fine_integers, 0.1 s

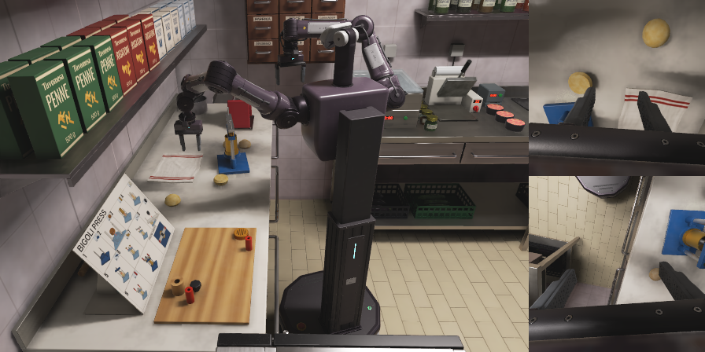R 440 74 430, 0 0 -100, 0 100 0, 110. L 292 577 232, 1 0 -100, 30 96 0, 56. Base. Camera -1238 679 973, 83 -23 -51, -28 -96 -2
43956,7414,43012,-5,-31399,30,11000,29169,57703,23169,4691,30999,-57,5574,0,0,0

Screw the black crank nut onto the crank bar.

43867,7386,43024,0,-31407,39,11000,25051,59979,20666,6173,30784,-48,5574,1,15,4
